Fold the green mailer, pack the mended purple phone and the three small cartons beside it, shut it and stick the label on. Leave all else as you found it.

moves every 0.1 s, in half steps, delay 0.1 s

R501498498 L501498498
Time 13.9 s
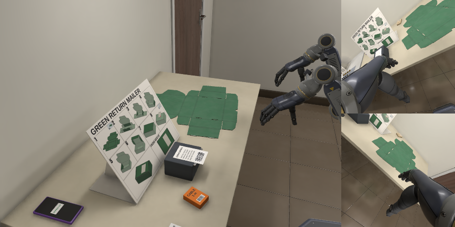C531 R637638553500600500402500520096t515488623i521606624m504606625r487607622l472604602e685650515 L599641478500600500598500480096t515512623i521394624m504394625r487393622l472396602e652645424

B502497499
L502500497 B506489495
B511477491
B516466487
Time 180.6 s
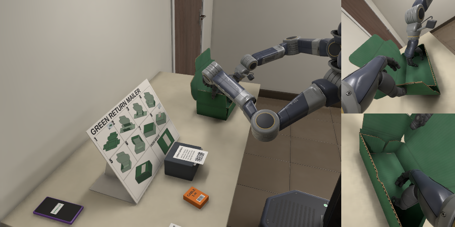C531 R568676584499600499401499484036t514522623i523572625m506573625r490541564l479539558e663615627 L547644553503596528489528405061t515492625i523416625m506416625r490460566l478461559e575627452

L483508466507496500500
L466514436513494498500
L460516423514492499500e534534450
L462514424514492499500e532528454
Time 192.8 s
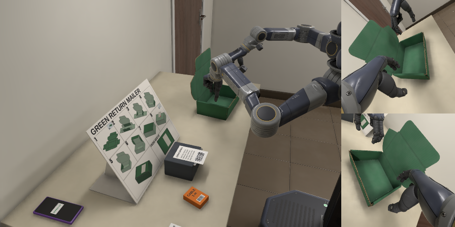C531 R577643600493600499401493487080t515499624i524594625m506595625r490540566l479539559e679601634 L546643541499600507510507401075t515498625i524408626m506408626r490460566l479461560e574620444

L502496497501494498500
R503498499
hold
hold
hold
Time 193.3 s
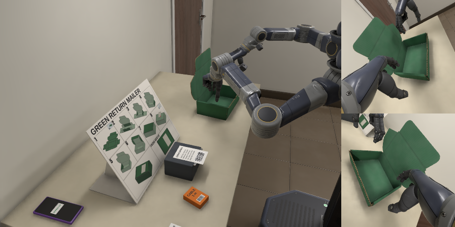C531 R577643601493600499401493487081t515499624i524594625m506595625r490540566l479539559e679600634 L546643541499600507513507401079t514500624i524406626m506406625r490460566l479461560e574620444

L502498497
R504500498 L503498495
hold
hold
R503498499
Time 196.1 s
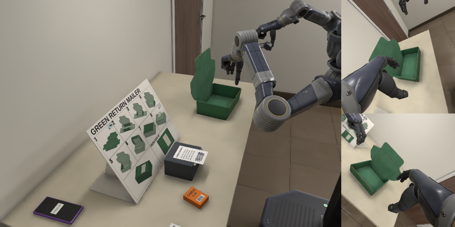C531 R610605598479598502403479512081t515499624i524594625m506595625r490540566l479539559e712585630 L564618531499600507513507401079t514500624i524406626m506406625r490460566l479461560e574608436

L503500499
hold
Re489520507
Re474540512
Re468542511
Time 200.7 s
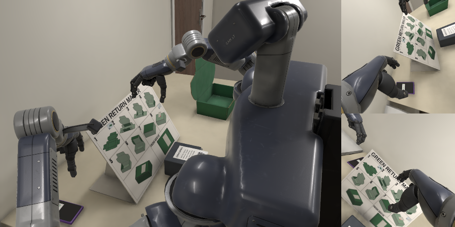C531 R475605463480598502403479511081t515499624i524594625m506595625r490540566l479539559e574592500 L430618396499600507514507401079t514500624i524406626m506406625r490460566l479461560e443608302

B506518501
B504513500
B502507499
hold
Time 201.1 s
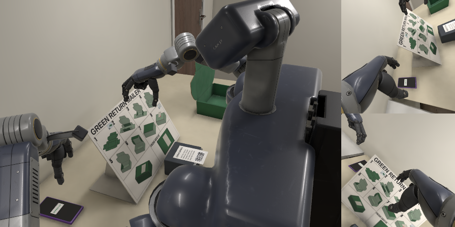C531 R470605457480598502403479511081t515499624i524594625m506595625r490540566l479539559e567592494 L425618390499600507514507401079t514500624i524406626m506406625r490460566l479461560e437608296

hold
hold
hold
hold
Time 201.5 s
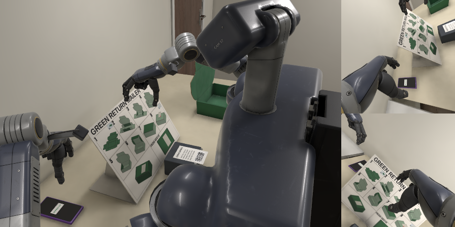C531 R470605458479598502403479511081t515499624i524594625m506595625r490540566l479539559e567592493 L425617391499600507514507401079t514500624i524406626m506406625r490460566l479461560e436608296

hold
hold
hold
L480534514497512501500t501502500i500498500m500499500
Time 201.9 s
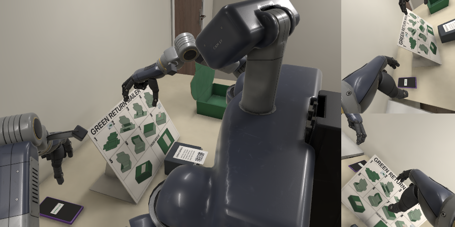C531 R470605458479598502403479511081t515499624i524594625m506595625r490540566l479539559e567592493 L425618391499600507514507401079t514500624i524406626m506406625r490460566l479461560e436608296

L458572528496524500500t501503500i500497500m500497500
L447586534496530500500
L448584532496530502500t500503500i500498500m500497500e492530544
L451584531496528502500e491522546
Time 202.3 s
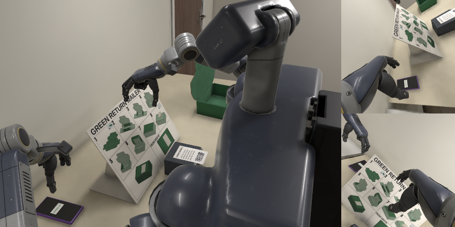C531 R470605458479598502403479511081t515499624i524594625m506595625r490540566l479539559e567592493 L415632397501600504496504400085t515503624i524403626m506403626r490460566l479461560e435614302

L453582532496528502500t500502500i500498500m500498500e491518555
L451582531496530502500e490514564
L455576529497528501500
L474546517497516501500
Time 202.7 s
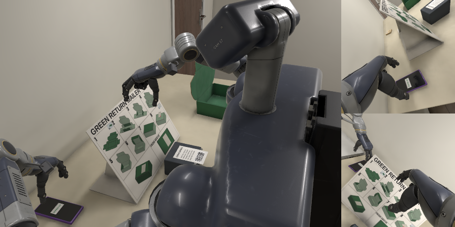C531 R470605458479598502403479511081t515499624i524594625m506595625r490540566l479539559e567592493 L404651404501600500474501404090t515506624i524401626m506401626r490460566l479461560e433618314

L492514505
L500498496501500503500
hold
L501504498t500499500i500499500
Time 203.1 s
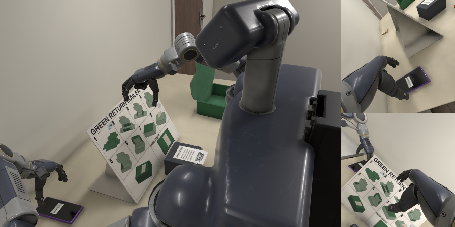C531 R470605458479598502403479511081t515499624i524594625m506595625r490540566l479539559e567592493 L402655406500600500469500405090t515506624i524401626m506401626r490460566l479461560e433619320

L498536499i500501500m500501500
L498568499500502500500
L499572497
L499558497e509522505
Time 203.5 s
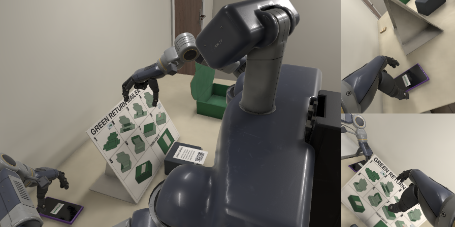C531 R470605458479598502403479511081t515499624i524594625m506595625r490540566l479539559e567592493 L402665406500600500468500405088t515505624i524402626m506402626r490460566l479461560e434623320

L501544498e505514503
L503536499
L504530498
L501524498
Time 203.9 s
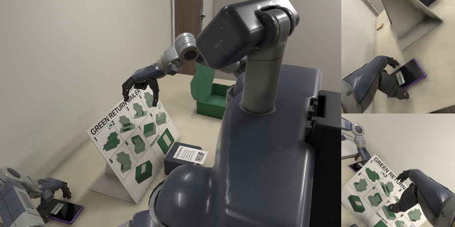C531 R470605458479598502403479511081t515499624i524594625m506595625r490540566l479539559e567592493 L402676406500600500468500405088t515505624i524402626m506402626r490460566l479461560e436628321

L501514498
hold
Lm500499500
Lt500496500i500503500m500504500
Lt500488500i500511500m500512500
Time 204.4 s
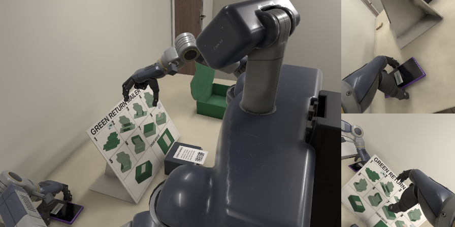C531 R470605458479598502403479511081t515499624i524594625m506595625r490540566l479539559e567592493 L402677406500600501468501405087t515504624i524402626m506402625r490460566l479461560e436629321

Lt500488500
Lt500489500i500510500m500513501
Lt500496500i499500500m500501500
Lt500486500i499504500m500506500r500500498l500500498
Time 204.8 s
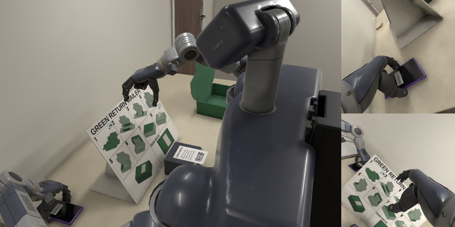C531 R470605458479598502403479511081t515499624i524594625m506595625r490540566l479539559e567592493 L402677406500600501468501405069t515495624i524412626m506411625r490460566l479461560e436629321

L500494496t501474498i499510500m500511499r500500497
L502456497t501471497i499513500m500514498l501500497
L503414499500498500500t502471496i499516499m499517497r500500497
L513404498500486500500r500500497l501499497e487462478
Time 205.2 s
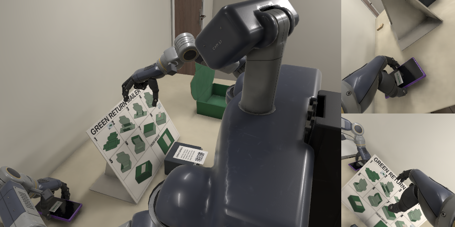C531 R470605458479598502403479511081t515499624i524594625m506595625r490540566l479539559e567592493 L402668406500600500469500405066t515493625i523411626m506411625r490460563l479461557e435626320

L522420494500472500500r500500497e494474466
L526444495500466500500t501470496r500500497l500500498e501486463
L528462496500464500500m500515498r500500497l500500498
L528472496500462500500
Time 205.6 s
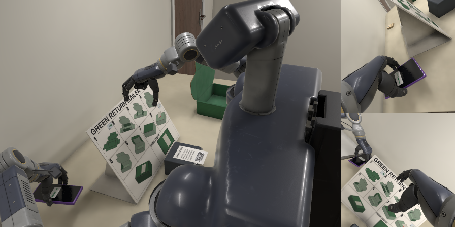C531 R470605458479598502403479511081t515499624i524594625m506595625r490540566l479539559e567592493 L407655405500600500492500400066t515493625i523412626m506412625r491460559l479460554e435622312

L526476495500462500500
L528480496501462498500r499499499l500499498
L528484496501462498500
L528486496500462500500
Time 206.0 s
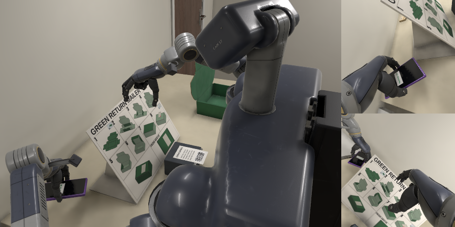C531 R470605458479598502403479511081t515499624i524594625m506595625r490540566l479539559e567592493 L413651404500600500522500402066t515493625i523412626m506412625r490459557l479459552e436622307

L530486497500464500500r500499499l500499499e499488490
L528486496500464500500
L528486496500462500500
L528488496500462500500r500498499
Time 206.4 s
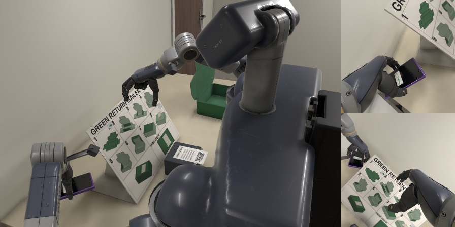C531 R470605458479598502403479511081t515499624i524594625m506595625r490540566l479539559e567592493 L418649404500600500545500411066t515493625i523412626m506412625r490459556l478458551e436620305

L528488496500462500500
L528488496500462500500
L530488497500462500500
L530488497498462499500e487484530
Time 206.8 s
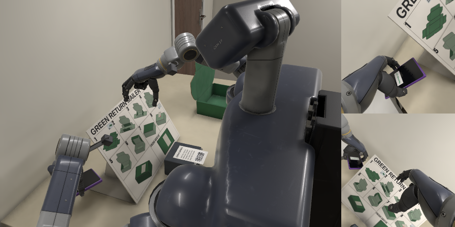C531 R470605458479598502403479511081t515499624i524594625m506595625r490540566l479539559e567592493 L424646403500600500571501430066t515493625i523412626m506412625r490457556l478458551e434619309

L528488496498464499500e487482534
L528488496500464500500e489488538
L526488495500464500500e490488541
L516492496500478500500
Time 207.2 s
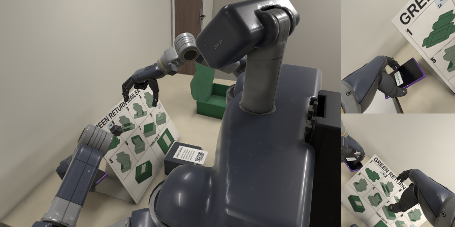C531 R470605458479598502403479511081t515499624i524594625m506595625r490540566l479539559e567592493 L430644402500600500586500450066t515493625i523412626m506412625r490457556l478458551e432617315

hold
hold
L501498498
L503490499
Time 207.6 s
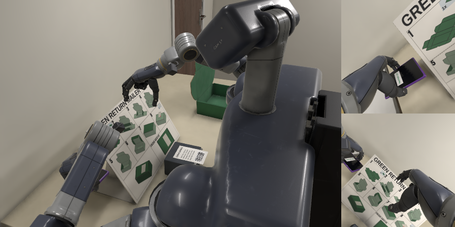C531 R470605458479598502403479511081t515499624i524594625m506595625r490540566l479539559e567592493 L431644402500600500589500455066t515493625i523412626m506412625r490457556l478458551e432616318

L503458499
L501424498
L501410498e487434513
L502408497e488402500
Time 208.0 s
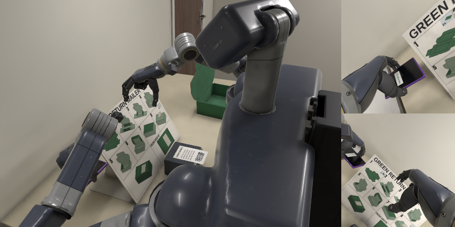C531 R470605458479598502403479511081t515499624i524594625m506595625r490540566l479539559e567592493 L431633402500600500589500455066t515493625i523412626m506412625r490457556l478458551e430611320

L502408497e496382491
L502414497e505394491
L501446498e505444496
L501482498e502488501
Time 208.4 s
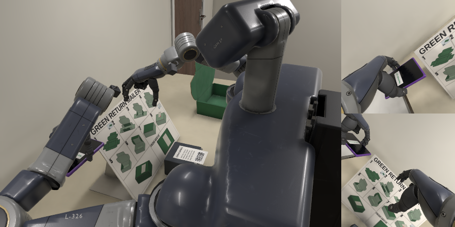C531 R470605458479598502403479511081t515499624i524594625m506595625r490540566l479539559e567591493 L431614402499600500589500455066t515493625i523412626m506412625r490457556l478458551e430588319

hold
hold
hold
hold
B500499500
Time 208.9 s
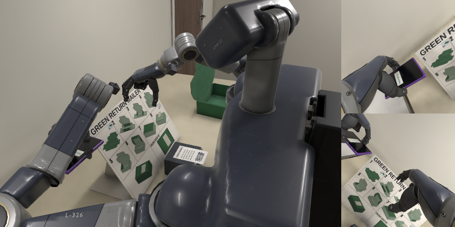C531 R470605458479598502403479511081t515499624i524594625m506595625r490540566l479539559e567592493 L431614402500600500589500455066t515493625i523412626m506412625r490457556l478458551e430587319

B499494500
B497488500
B495482500
B494476499
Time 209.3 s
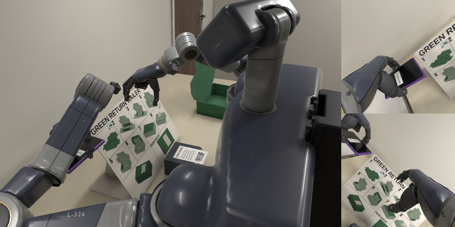C531 R472605460480598502403479511081t515499624i524594625m506595625r490540566l479539559e570592497 L433614404500600500589500455066t515493625i523412626m506412625r490457556l478458551e433587323

B492470499
B491464500
B490459500
B489455499
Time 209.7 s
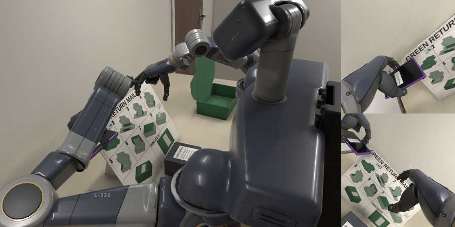C531 R482605471479598502403479511081t515499624i524594625m506595625r490540566l479539559e581592509 L443614416500600500589500455066t515493625i523412626m506412625r490457556l478458551e443587335

B487451499
B486446499
B486442499
B485440499
